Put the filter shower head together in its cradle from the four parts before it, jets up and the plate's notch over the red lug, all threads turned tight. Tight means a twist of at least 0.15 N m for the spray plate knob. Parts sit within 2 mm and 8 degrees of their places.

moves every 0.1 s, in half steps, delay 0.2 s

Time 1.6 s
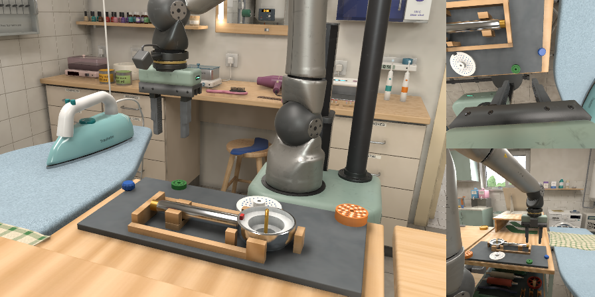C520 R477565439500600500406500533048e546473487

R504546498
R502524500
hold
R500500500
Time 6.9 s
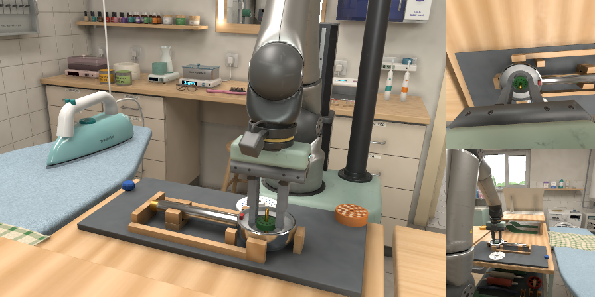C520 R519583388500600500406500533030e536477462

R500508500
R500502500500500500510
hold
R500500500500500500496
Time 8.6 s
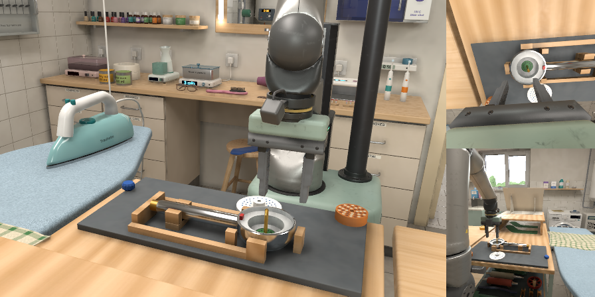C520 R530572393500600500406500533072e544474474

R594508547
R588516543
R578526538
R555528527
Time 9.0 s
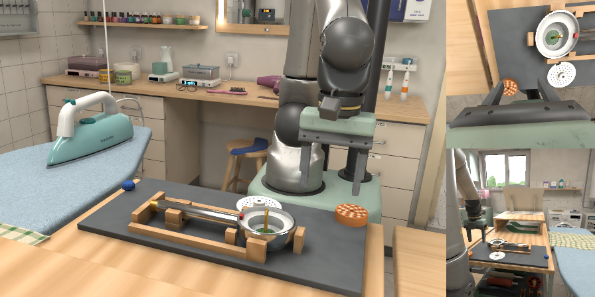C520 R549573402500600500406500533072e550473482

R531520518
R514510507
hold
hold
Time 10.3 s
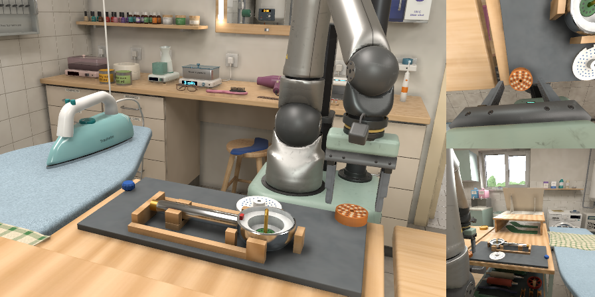C520 R560585407500600500406500533072e550473480

hold
hold
R500498500500500500478
hold
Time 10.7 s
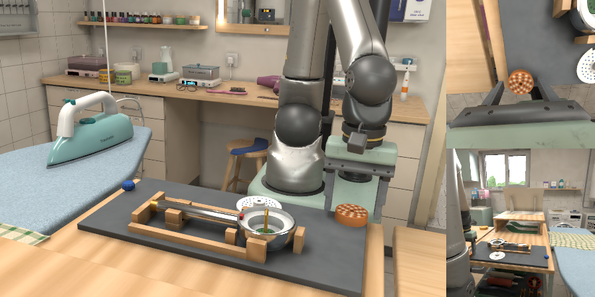C520 R560587407500600500406500533072e550473479

R500500500
hold
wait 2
R500486500
R498466500500496500500
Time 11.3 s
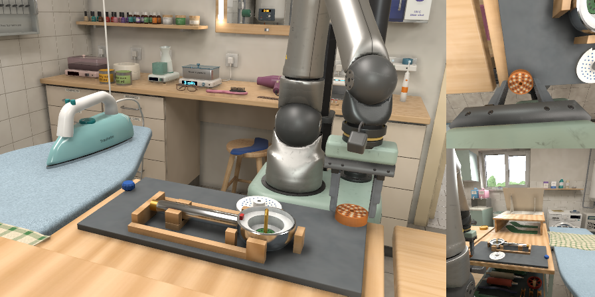C520 R560587407500600500406500533054e550473479

R496440498500488500500
R488422493500478500500
R465428482500468500500
R438448469500460500500
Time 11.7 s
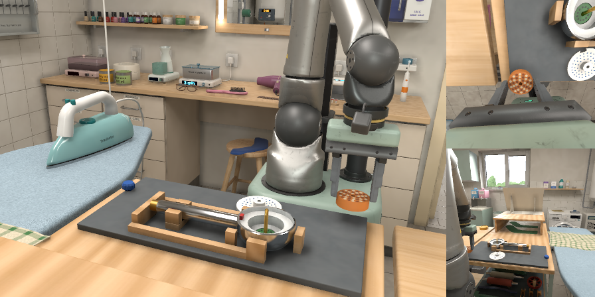C520 R559577407500600500404500527054e551473484

R418474458502458500500
R406492453500458502500
R403500451500456502500
R404502453500458500500
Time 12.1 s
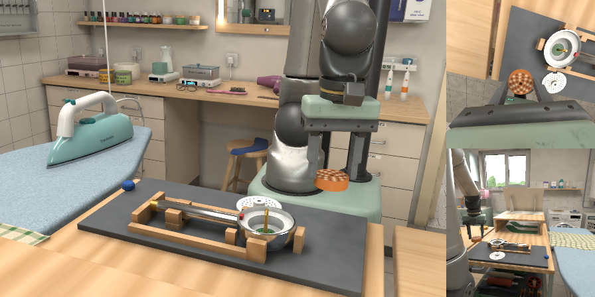C520 R544567400500600500400500497054e550473484

R414504457500462500500
R426506464498468502500
R453512475498478502500
R479520489500488500500
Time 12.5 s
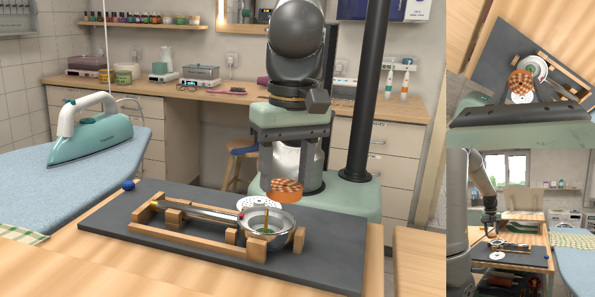C520 R522568389500600500406500465054e542475470

R494516498
hold
hold
hold
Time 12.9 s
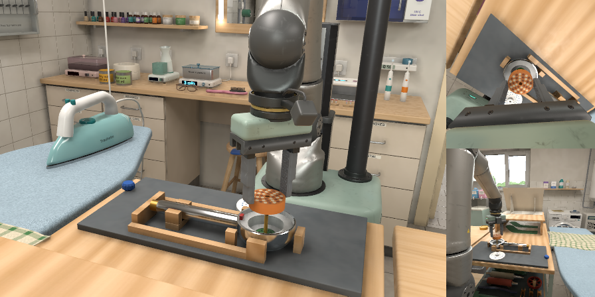C520 R519571388500600500408500460054e540476467

R502506500
R502514500
R500522498
R500528500e486504491
R500532500
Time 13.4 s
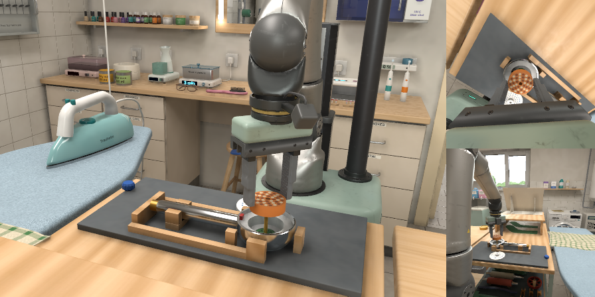C520 R519573388500600501408500460054e540476467

R498532500
R500526500
R500518500
hold
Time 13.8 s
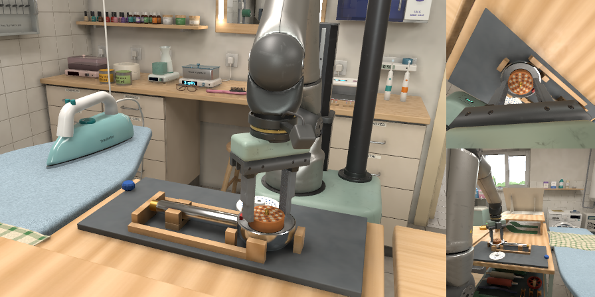C520 R519580387500600501408500460054e537477464

R500502500500500500510
R500500502500500500505
hold
R500500500
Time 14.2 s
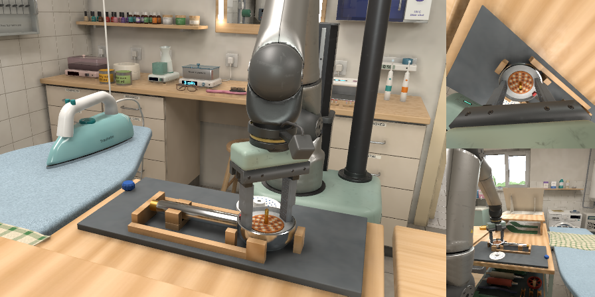C520 R519582387500600500408500460064e536477463

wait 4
R500490500
R500476500
R500460504498492500500
R499452512500482500500
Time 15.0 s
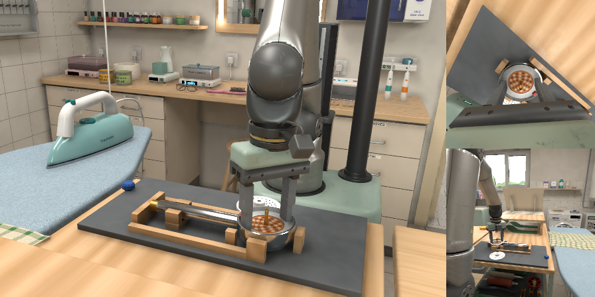C520 R519581388500600501408500460059e537477464

R500466534500468500500
R499486554500458500500
R500500574500454500500
R500510582500452500500
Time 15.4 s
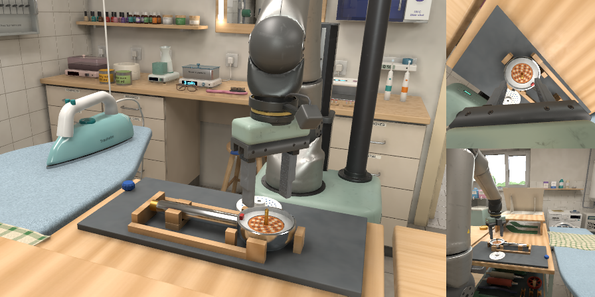C520 R519572393500600500417500444059e542474473

R500520580500452500500
R500528568500456500500
R500526546502466500500
R499518526502476500500
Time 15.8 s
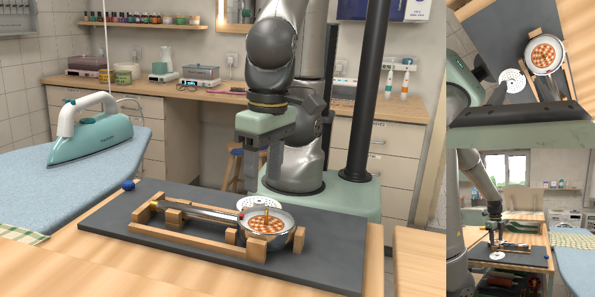C520 R519576410500600500443500418059e549473485

R499508512500488500500
R500502504
hold
hold
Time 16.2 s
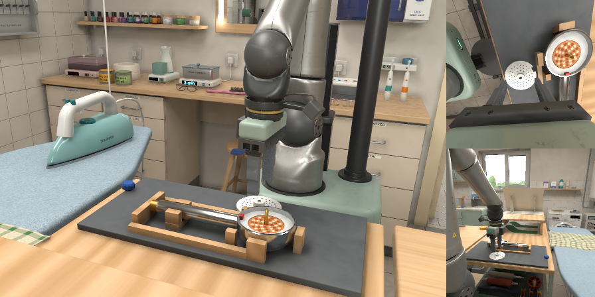C520 R519579415500600500456500410059e550473486

R500510500500500500479
R500520500
R500530500
R500536500
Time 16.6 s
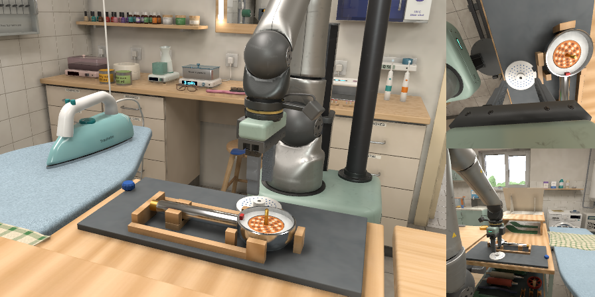C520 R519580415500600500456500410051e550473486

R500530500
R500520500
R500510500
hold
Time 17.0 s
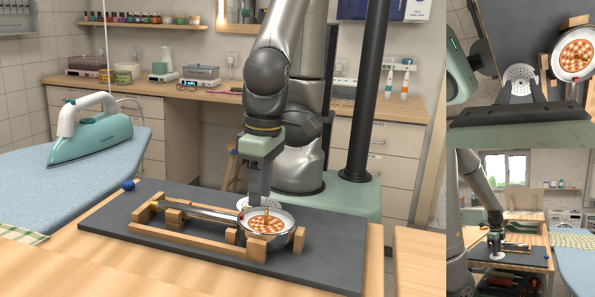C520 R519586415500600500456500410038e547473482

hold
R500500500500500500478
hold
hold
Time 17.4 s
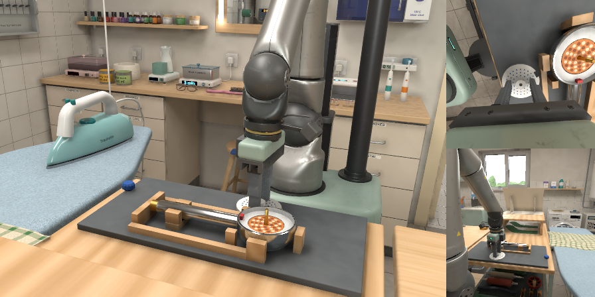C520 R519588415500600500456500410038e546473481

hold
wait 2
R500486500500502500500
R500470502500506500500
R500454502500522500500
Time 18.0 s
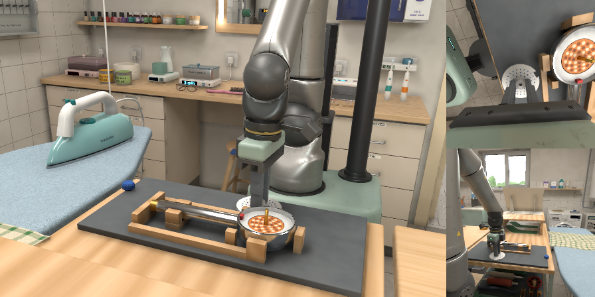C520 R519588415500600500456500410020e546473481

R500444500500542500500
R500440496502566500500
R501444488502584500500
R502460470500590500500
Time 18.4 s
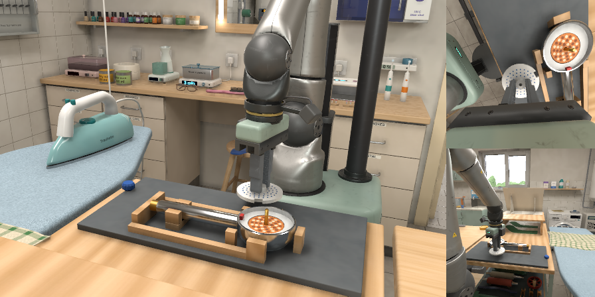C520 R519578416500600500441500420020e550473487

R500474454500594500500
R499488444500596500500
R499498442500596500500
R501500440500594500500
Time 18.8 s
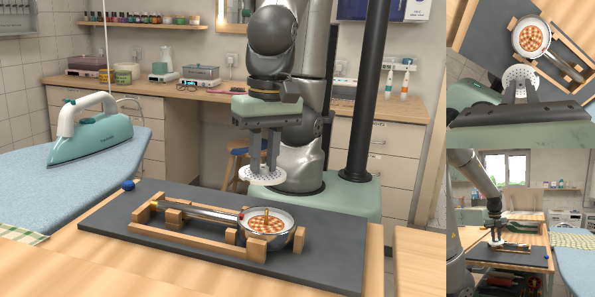C520 R519568408500600500401500484020e549473483

R501500440498592500500
R501502442498582500500
R499506446500566500500
R500514462500542500500
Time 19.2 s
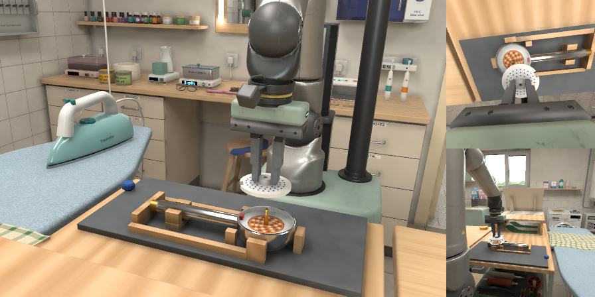C520 R519568396500600501411500545020e543474476

R501520480498520500500
R500514494
hold
R500500500
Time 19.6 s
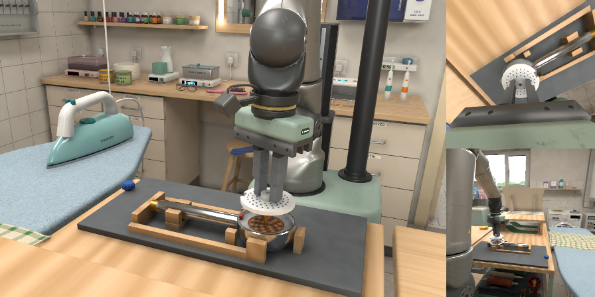C520 R519571388500600500431500573020e539476468

hold
hold
R500506500
R500512500
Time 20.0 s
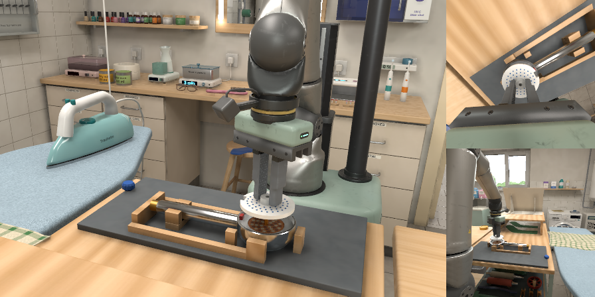C520 R519572387500600500432500573020e538476467

R500516500
R500518500
R500520500
R500522500
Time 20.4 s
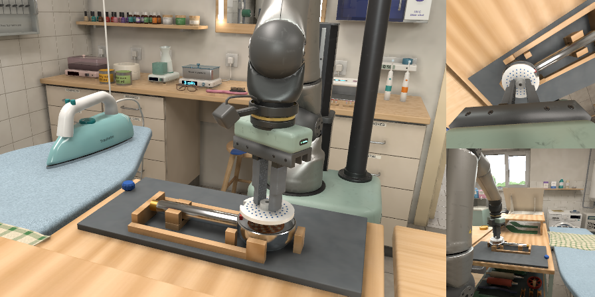C520 R519575387500600500432500573020e538476467

R500524502
R500528502
hold
R500500500500500500514
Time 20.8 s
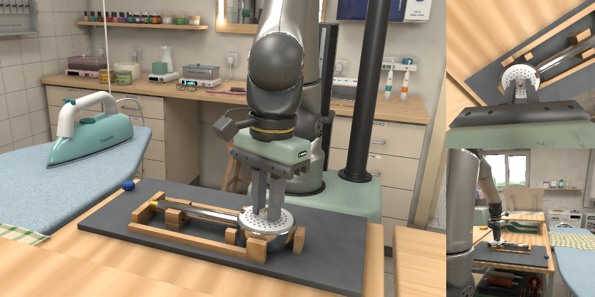C520 R519580387500600500432500573020e536477464

hold
hold
hold
hold
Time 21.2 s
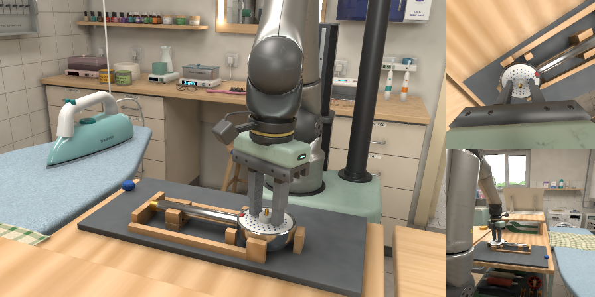C520 R519580387500600500432500573034e536477464

hold
R500486500500498500500
R498470502500494500500
R485462511500482500500
R467466522500468500509
R442480541500450500500
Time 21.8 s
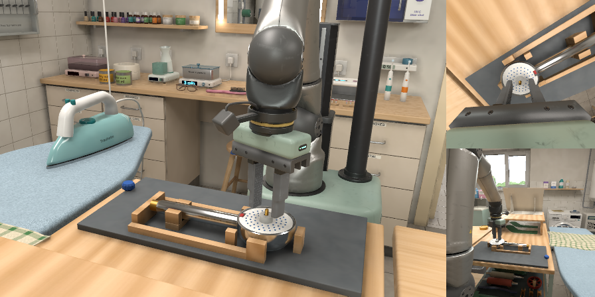C520 R519575388500600500429500570034e537476466

R421496556500434500500
R413502561500426500500
R413504561500422500500
R410504563500420502500
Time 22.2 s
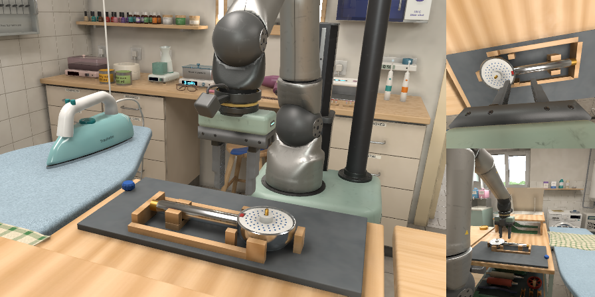C520 R504572398500600500406500535043e538475472

R408502563500420502500
R411502561502420502500
R411502561502420502500
R410502563500420500500
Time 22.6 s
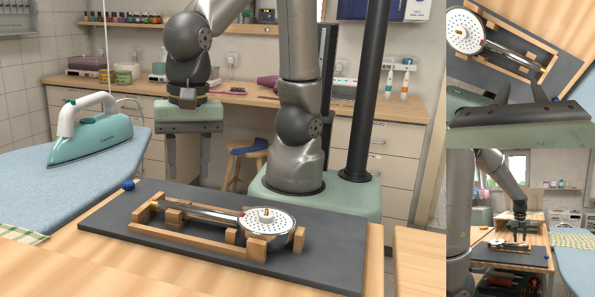C520 R482573414500600500405500468043e535475476

R412504563500422500500
R419516558500432502500
R427526550500442502500e456510504
R448528535500458500500
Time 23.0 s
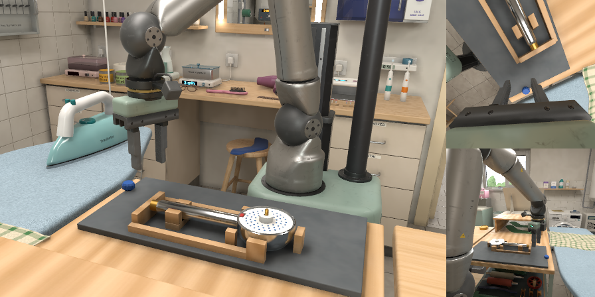C520 R463574427500600500438500422043e528476476

R469520520500476500500
R487510509500488502500
hold
hold
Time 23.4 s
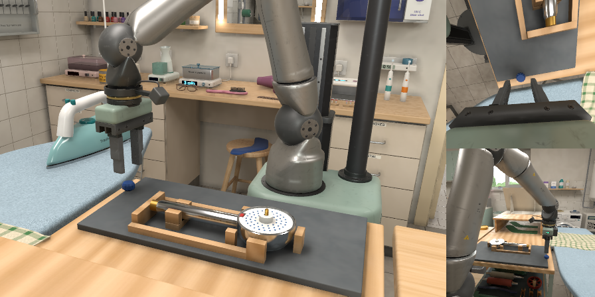C520 R455579433500600500456500410043e522477476

hold
R500514498
R500528498
R500534498
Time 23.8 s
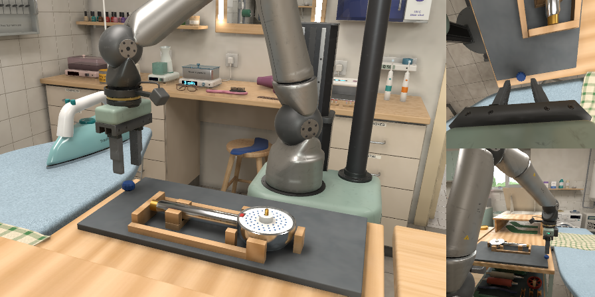C520 R455579433500600500457499410043e522477476

R500536500
R500532500
R500524500
R500512498
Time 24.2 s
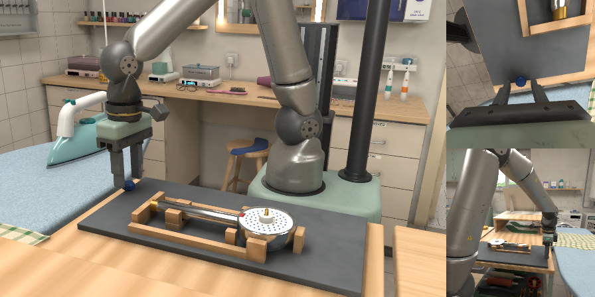C520 R455588433500600500456500410043e518479475

hold
R500500500
R500500502500500500474
R500500500
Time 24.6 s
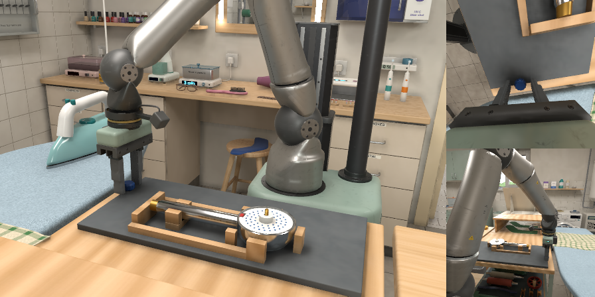C520 R455589433500600500456500410043e517479474

hold
hold
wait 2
R500486500500500500490
R500466500500496500500
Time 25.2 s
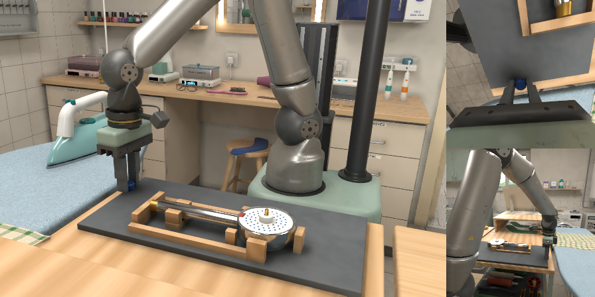C520 R455589433500600500456500410025e517479474

R504442498500486500500
R510424493500474500500
R531428480502458500500
R552446463502444500500
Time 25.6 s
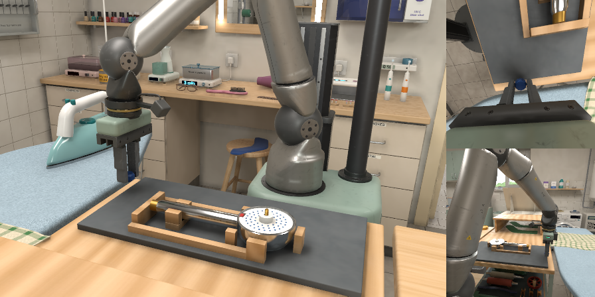C520 R455582432500600500461499408025e521478476

R571472450500434500500
R583492442500428498500
R587500439500426498500
R587500441500428500500
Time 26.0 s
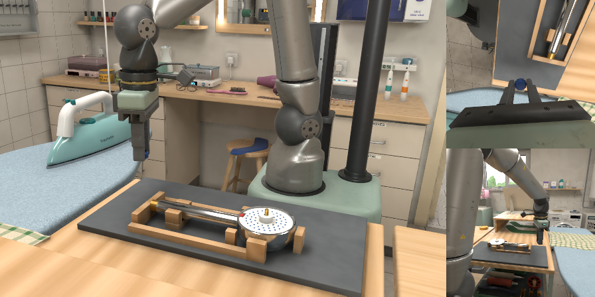C520 R466570425499600500501500400025e530475478

R587500441498428500500
R583500442498430498500
R562502457500446498500
R540500472500464500500
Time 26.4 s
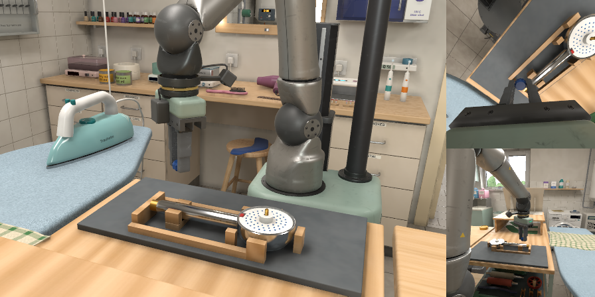C520 R486570411499600500555500416025e536475477

R529500478500474500500
R529500478500476500500e492500498
R531502478500474500500e480502503
R535500476500470498500e466504508
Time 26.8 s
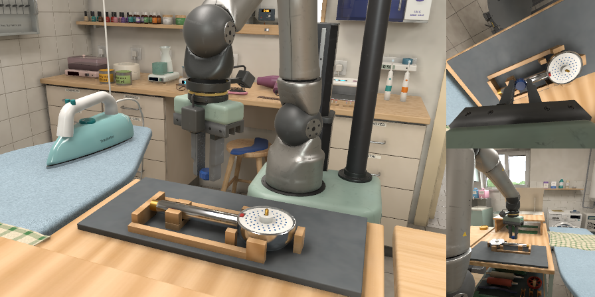C520 R496570404500600500579500438025e537475476

R548500467500462498500e452508507
R560498457498454500500e442512501
R567500454498454500500e434516490
R567502454500458500500e429524478
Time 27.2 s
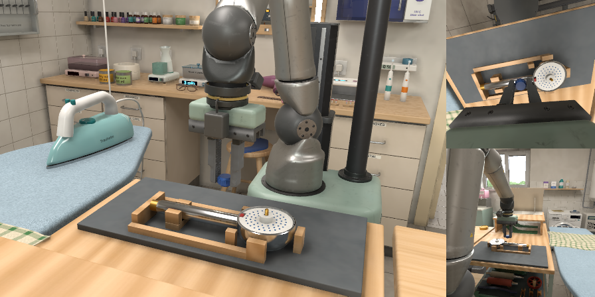C520 R505570398500600501591500459025e530476477

R552512465500470500500e435526474
R529520482500484498500e447524481
R510518493498494498500e464516490
hold
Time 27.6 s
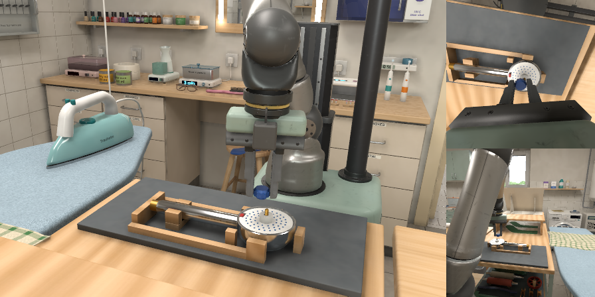C520 R518571388499600500599501489025e515480473

R500502500500500500500
R500500502
hold
R500502500
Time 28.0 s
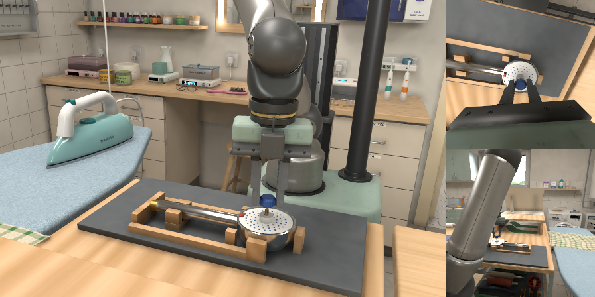C520 R519573387500600500600500491025e510482472

R498506500e488506497
R500508500e480510499
R500508500e480510497
R500508500e480510497
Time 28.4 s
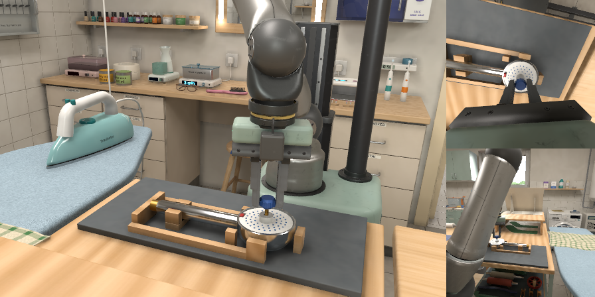C520 R519574387500600500600500491025e509483471

R500508500e480510497
R500510500e482510497
R500510500e482512497
R500500500e500500500
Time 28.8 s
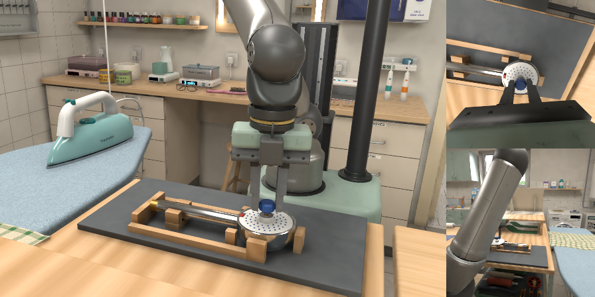C520 R519576387500600500600500491025e505485471

hold
hold
hold
hold
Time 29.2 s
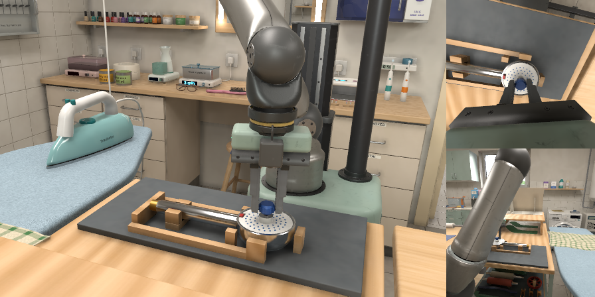C520 R519576387500600500600500491025e504486471

hold
R500500500500526500500
R500502500500556500500
R500502500500578502500
R500502500500594500500
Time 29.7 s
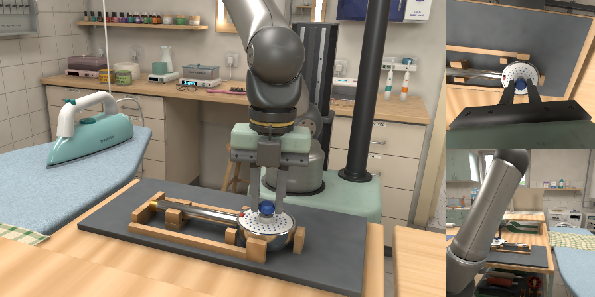C520 R519576387500600500597499477025e505485471

R500502500500602500500
R500502500502604500500
R500502500500604500500
R500502500500604500500
